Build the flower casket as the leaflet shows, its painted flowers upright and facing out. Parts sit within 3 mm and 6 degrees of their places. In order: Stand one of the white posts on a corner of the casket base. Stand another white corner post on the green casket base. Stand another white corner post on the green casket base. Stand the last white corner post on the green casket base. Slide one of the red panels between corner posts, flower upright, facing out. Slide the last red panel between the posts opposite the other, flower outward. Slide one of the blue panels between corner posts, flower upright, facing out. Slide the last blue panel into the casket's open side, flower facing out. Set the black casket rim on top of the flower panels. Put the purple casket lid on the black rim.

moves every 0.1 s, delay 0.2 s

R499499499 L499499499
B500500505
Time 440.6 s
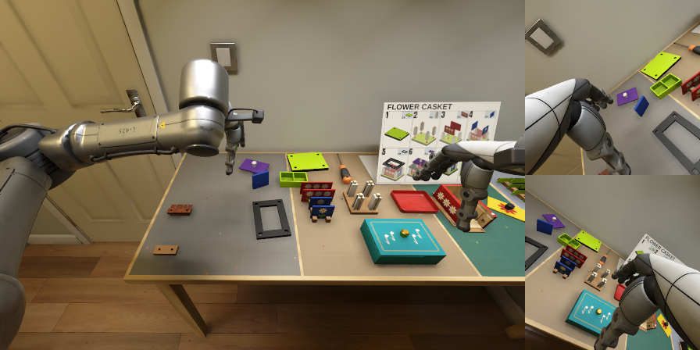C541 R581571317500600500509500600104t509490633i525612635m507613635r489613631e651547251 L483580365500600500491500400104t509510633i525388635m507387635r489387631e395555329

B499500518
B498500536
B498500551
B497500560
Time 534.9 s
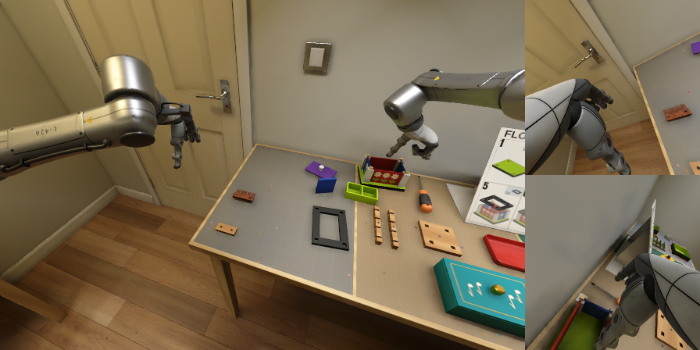C541 R627606399507598521597499475073t509490633i516612634m507547580r489544571e607528313 L449580372500600500491500400104t509510633i525388635m507387635r489387631e368552308

R465498479497500500500t501509501i500490501
R457499474497500501500t502510500i500490500
R454499473497500501500t502510500i500490499
R454499473496499501500t502509497i500490495
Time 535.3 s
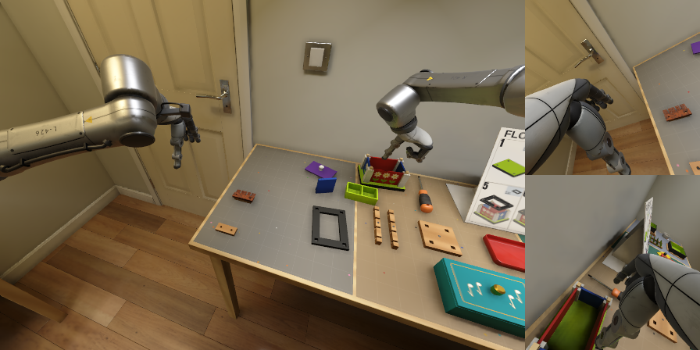C541 R613606391506598518597499475057t510500634i516600636m507547580r489544571e607523311 L449580372500600500491500400104t509510633i525388635m507387635r489387631e369552308

R454499473495499501500t502509494i500490492
R453500472496500502500t503510491i500491490
R453499473496500502500t502510491i500491493
R454499473496500501500t502510494i500496496e482495508
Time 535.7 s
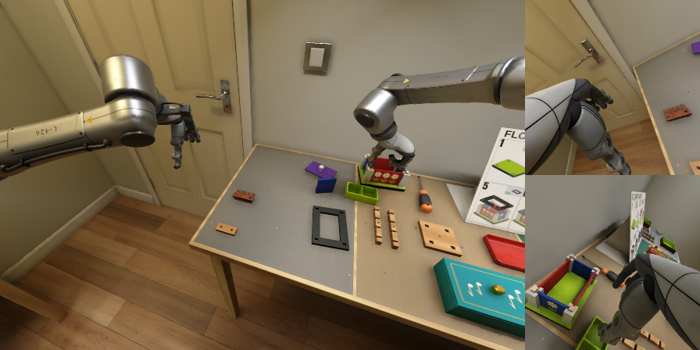C541 R593606380504599514597499476037t513514628i516585627m507547580r489544571e604518312 L449580372500600500491500400104t509510633i525388635m507387635r489387631e369552308

R454500473496500501500t500502497i500496499e480496509
R454500473495500501500e479498510
R454500472495500502500t500499500
R454499473496499502500t500502500i500499500
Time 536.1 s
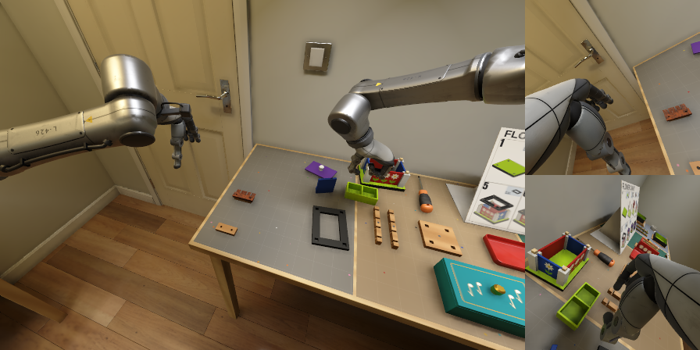C541 R573606369503600508597499477028t515519622i517579623m507547580r489544571e597516315 L450580372500600500491500400104t509510633i525388635m507387635r489387631e369552308

R454499473496499501500t501504500
R454501473496500501500t500501500i500498500
R457507475496500501500t500502500i501496500m500500498r500500498
R463515478497500501500t500502500i500500501m499500500r500500501
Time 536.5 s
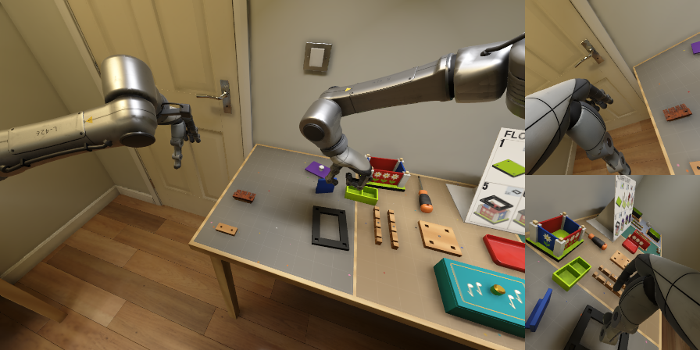C541 R556606359502600504597499478025t515522622i517578623m507547580r489544571e588516319 L450580372500600500491500400104t509510633i525388635m507387635r489387631e369553308

R477525486498500501500i500502500r500500501
R491533493m500500501
R499537497
R500536498
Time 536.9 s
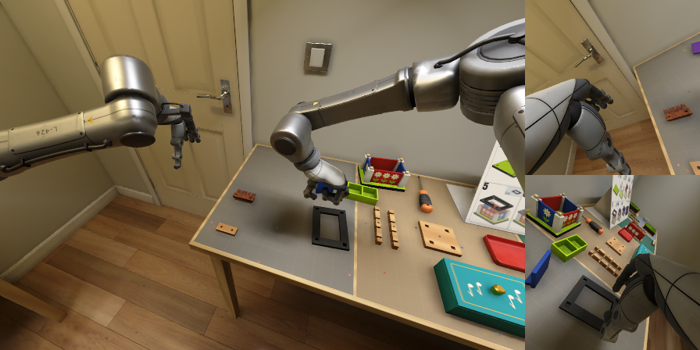C541 R542616352501600500597499478023t515524622i517578623m506547580r489544571e580523324 L450581372500600500491500400104t509510633i525388635m507387635r489387631e369553308

R500531499500500501500e492520506
R501525499
R501514498
hold
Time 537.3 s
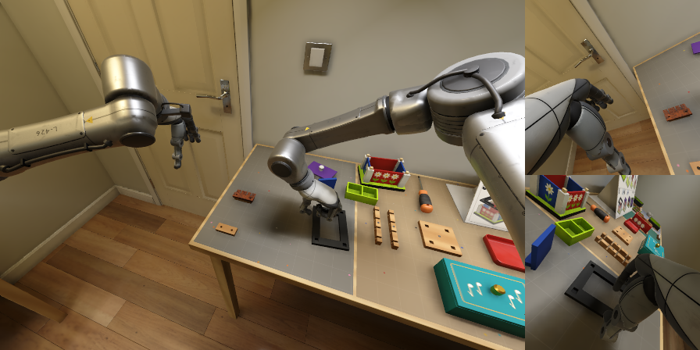C541 R542631352500600500597500477023t515524622i517578623m507547580r489544571e578532326 L450581372500600500491500400104t509510633i525388635m507387635r489387631e369553308

hold
hold
hold
hold
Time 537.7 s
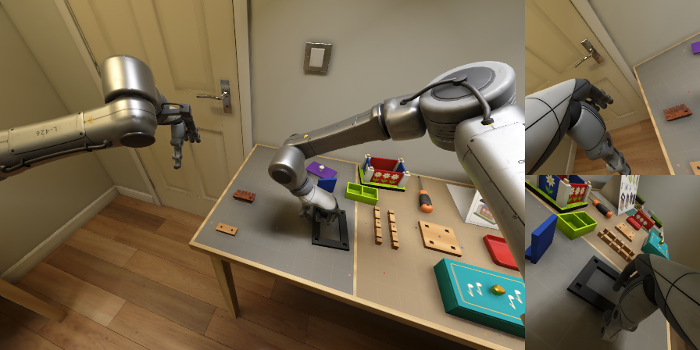C541 R542632351500600500597500477023t515524622i517578623m507547580r489544571e578532326 L450581372500600500491500400104t509510633i525388635m507387635r489387631e369553308

hold
R502500499
hold
R501499499
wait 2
R501507499
R502515500
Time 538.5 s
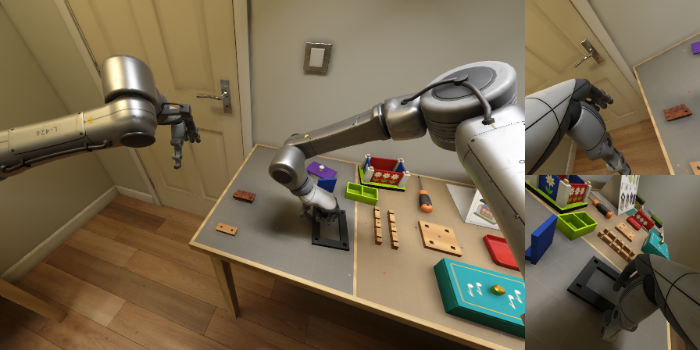C541 R542632351500600500597500477023t515524622i517578623m507547580r489544571e578532326 L450581372500600500491500400104t509510633i525388635m507387635r489387631e369553308

R502518500
R502516499
R501509498
hold
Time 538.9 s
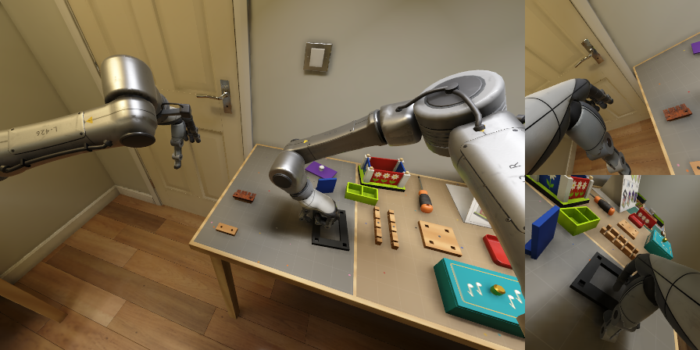C541 R543639352500600500597500477023t515524622i517578623m507547580r489544571e577537327 L450581372500600500491500400104t509510633i525388635m507387635r489387631e369553308

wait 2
Rt500501501i499499501
Rt501505501i500496501
Rt501505500
Rt501505500i501495500
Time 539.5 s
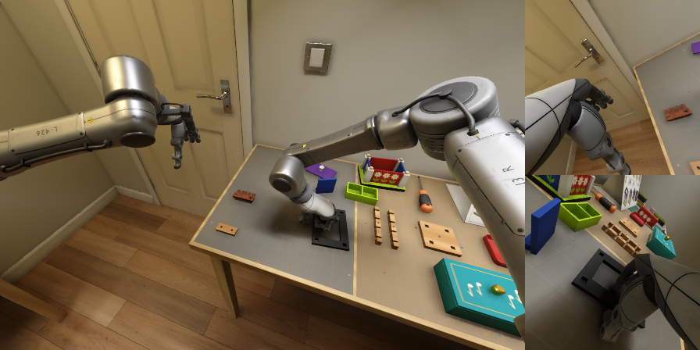C541 R543639352501600500597500478022t515524622i517578623m507547580r489544571e577538327 L450581372500600500491500400104t509510633i525388635m507387635r489387631e369553308

Rt501505500i501495500
R500501499t501505500i501495500
Rt501505500i500495500
Rt501505500i500496501
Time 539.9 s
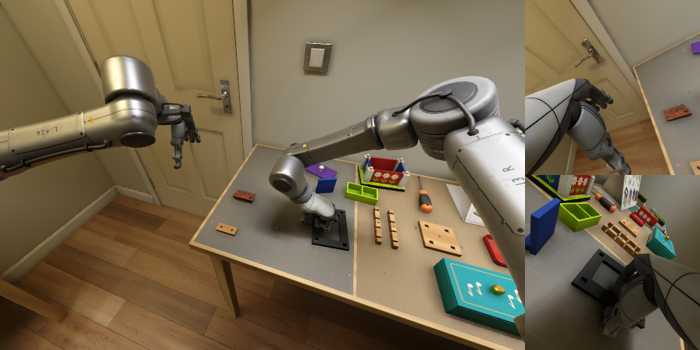C541 R543639352501600500597499477012t517531622i518571623m507547580r489544571e577538327 L450581372500600500491500400104t509510633i525388635m507387635r489387631e369553308

Rt500501500i500499501
Rt501505498i501496498m500500499r500500499
Rt501511496i502490496m500500497r500500497
Rt501515495i502486494m500500496
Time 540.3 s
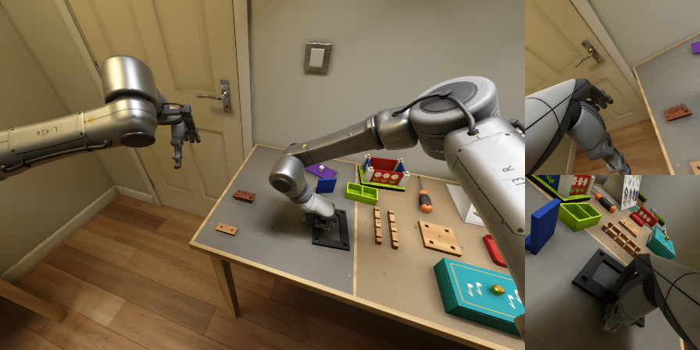C541 R543639352501600500597499477008t517534622i518569623m507547579r489544571e577538327 L450581372500600500491500400104t509510633i525388635m507387635r489387631e369553308

Rt501514496i502487495r500500497
R500498499t501514496i502487495m500500497r500500497
R500494499t501514495m500500497r500500497
R501484499t501514495m500500497r500500497
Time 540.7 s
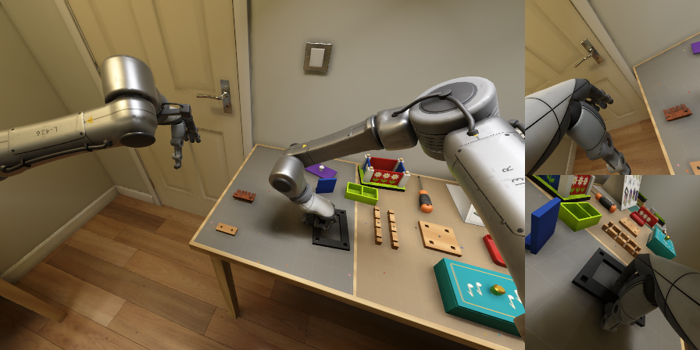C541 R543639352500600500597500478007t517535622i518569623m507547575r489544567e577538327 L450581372500600500491500400104t509510633i525388635m507387635r489387631e369553308

R501472499t501513495m500500497r500501497
R501459499t501513495m500500497r500501497
R503452500500499500500t501513495m500500497r500501497
R509454504500495500500t501513495m500501497
